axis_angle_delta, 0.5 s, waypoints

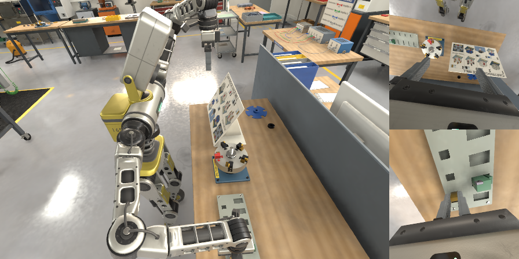R 397 -465 924, 0 0 -100, 100 9 0, 17. L 329 89 1393, 0 0 -100, 0 100 0, 110. Base. Camera 325 -647 1688, -8 74 -67, 100 4 -7

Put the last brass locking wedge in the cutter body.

right position: 0.0 1.3 6.7; rotation: 0.17 0.31 -0.93 0.9; gripper: 0.0
left position: 0.0 0.0 0.0
base: 0.0 0.0 0.0
